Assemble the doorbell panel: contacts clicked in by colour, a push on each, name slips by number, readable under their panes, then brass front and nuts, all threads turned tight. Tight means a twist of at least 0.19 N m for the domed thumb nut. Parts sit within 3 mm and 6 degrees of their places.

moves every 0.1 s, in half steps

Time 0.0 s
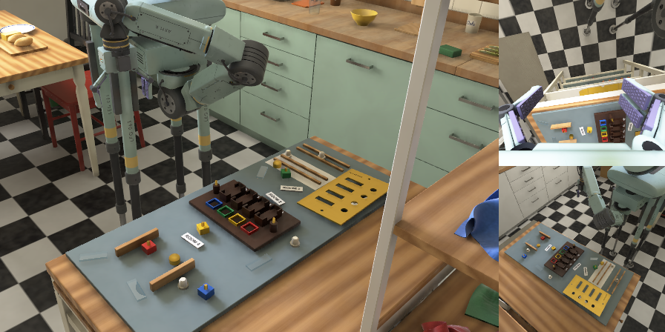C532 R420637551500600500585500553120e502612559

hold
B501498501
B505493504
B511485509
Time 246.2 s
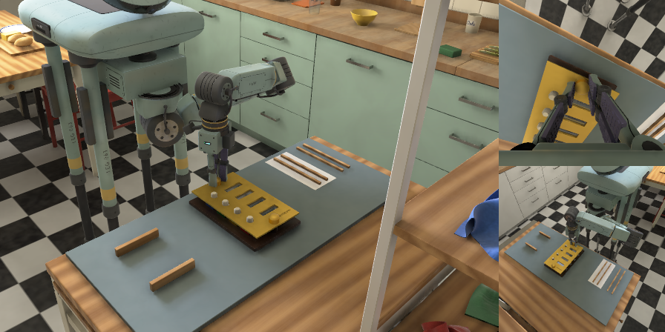C532 R482674518499600499540501592023e522636596

R502500502500522500500e495492505
R502500502502522500500e491480506
R502500502502522500500
R502500502500518500500e497498497
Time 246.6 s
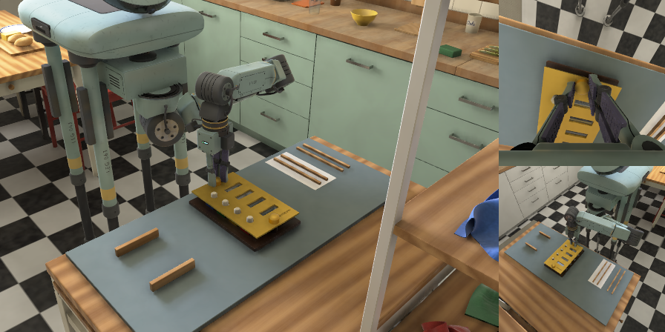C532 R482674518499600499554501584023e522634597

R502500502500512498500
R502500502500510498500
R502500502502508500500
R502500502502508500500
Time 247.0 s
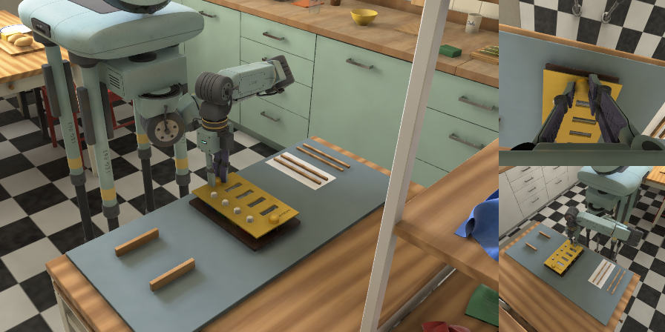C532 R482674518499600499559501581023e522635596

R502500502502508500500
R502500502502510500500
R500500502502508500500e498492500
R500500502500508498500e493486506
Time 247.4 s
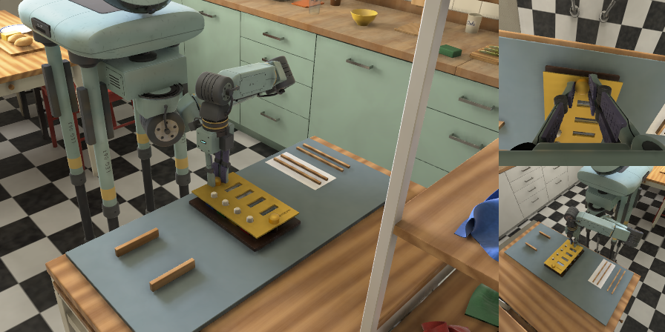C532 R482674518499600499564501577023e522635596

R500500502500508498500e493488506
R502500502502508500500e495488503
R502500502502508500500e495488503
R502500502502514500500e500498498
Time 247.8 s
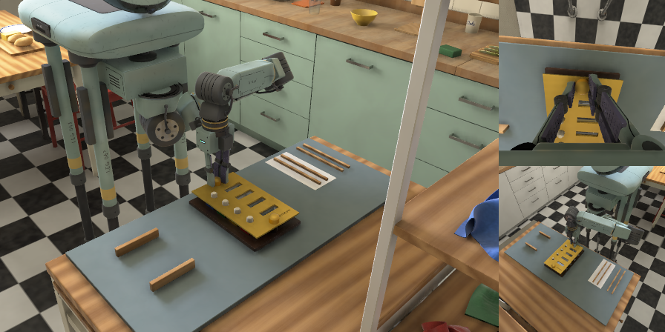C532 R482674518499600499569501572023e521633597

R502500502502520500500
R502500502500522500500
R502500502500522498500
R502500502502518498500e503502495
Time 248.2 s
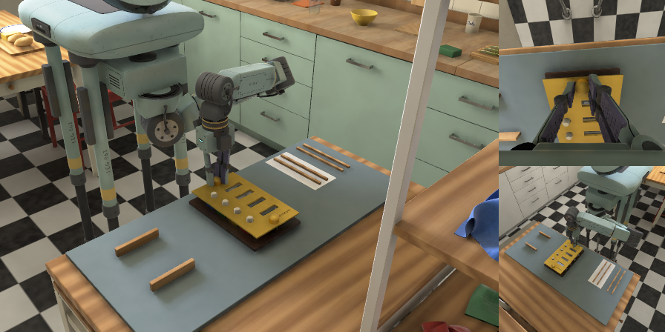C532 R482675518499600499580501561023e522635596

R502500502502512500500e498494500
R502500502500508500500e493488504
R502500502500508498500e493488508
R502500500502508498500e497488503
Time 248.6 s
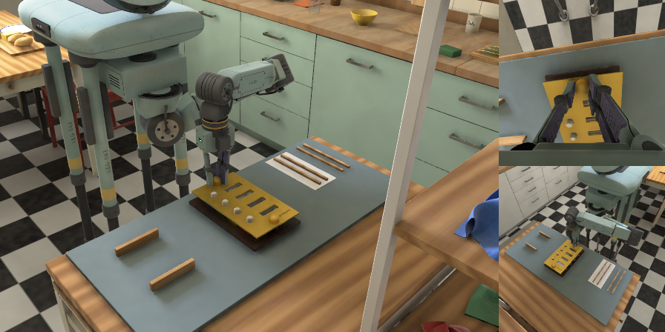C532 R482675518499600499583501555023e522634597

R502500500502510500500
R502500500502514500500e500496500
R502500500500520498500
R502500500500522498500
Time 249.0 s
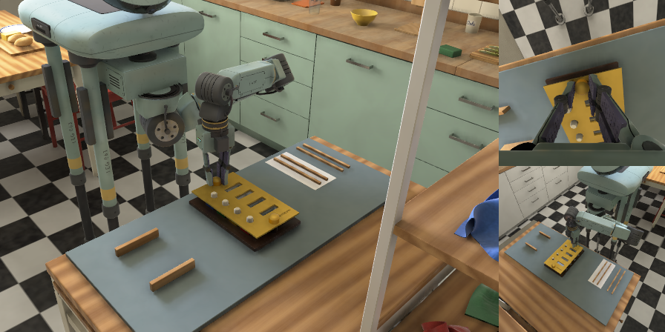C532 R482675518499600500589501545023e522633596

R502500500500522500500
R502500500500518500500
R502500500500512498500e499496504
R500500500500500500500e500500500
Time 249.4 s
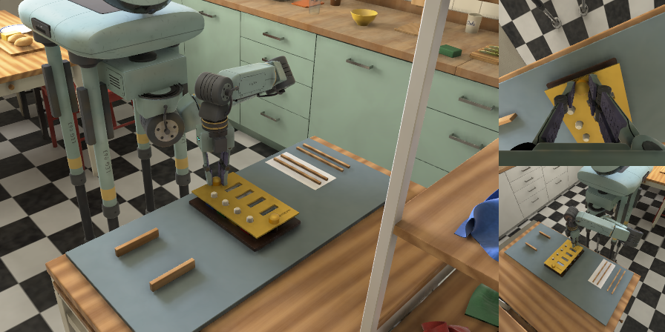C532 R482675518499600501593500536023e522635595

hold
hold
hold
hold
R500500500500498500511
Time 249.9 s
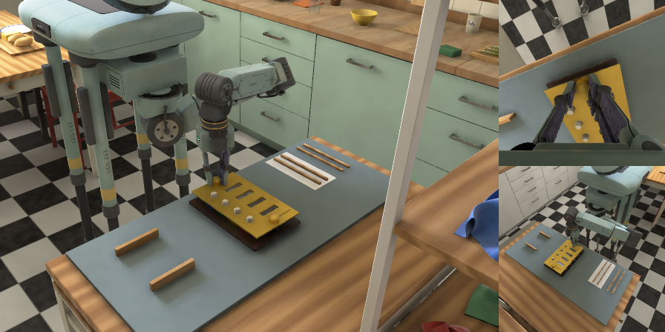C532 R482675518499600501593500537023e523635595

hold
hold
hold
hold
hold
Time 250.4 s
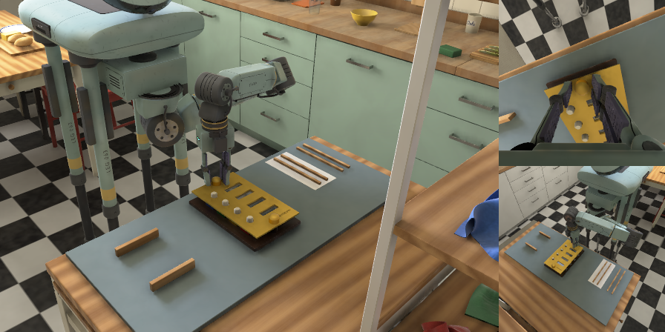C532 R482675518499600501593500537034e523635595

R500488500
R500474500
R502456498
R503444497500500500526
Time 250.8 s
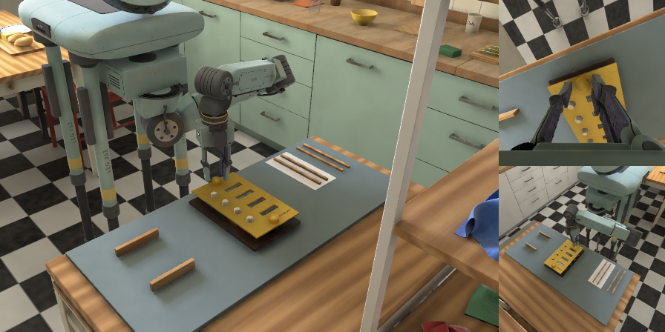C532 R482669518499600501593500537034e522633594

R508440492
R513442485e493470485
R520450477e494470481
R523454474
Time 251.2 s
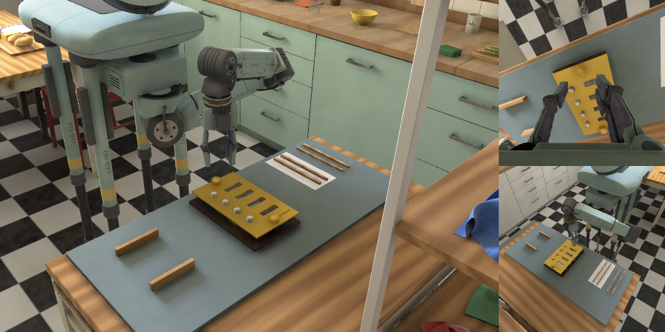C532 R485657515499600501593501537052e521627591

R523460474
R521464475
R516472480
R512482487
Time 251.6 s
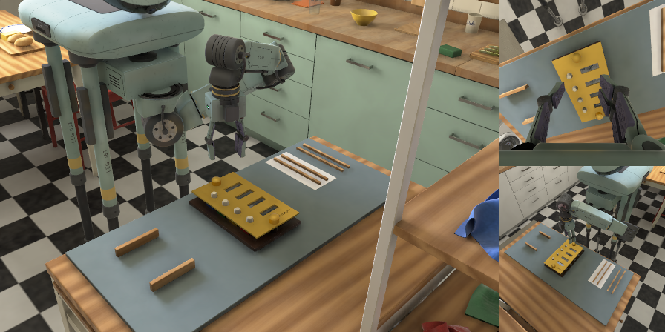C532 R489649510499600501593501537060e520624586

R505492495
hold
hold
hold
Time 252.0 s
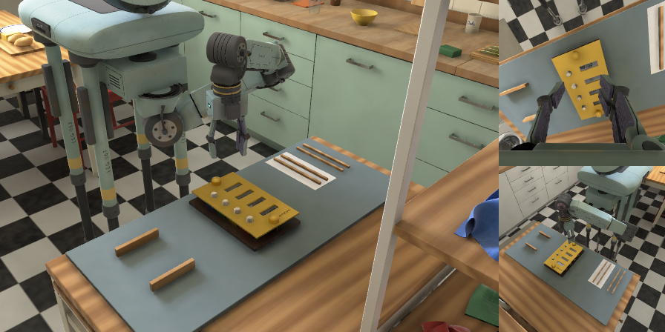C532 R490648509499600501593500537060e520623586

hold
hold
hold
hold
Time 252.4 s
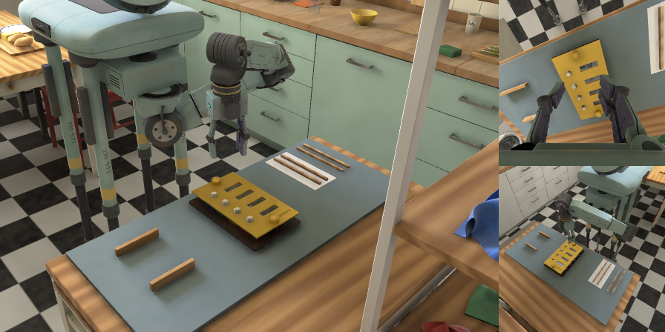C532 R490648509499600501593500537060e520623586

hold
hold
hold
hold
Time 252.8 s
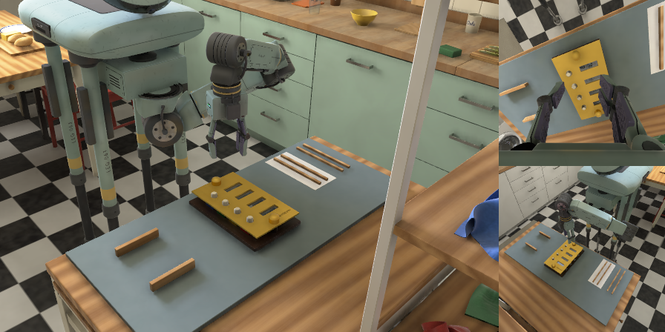C532 R490648509499600501593500537060e520623586

done
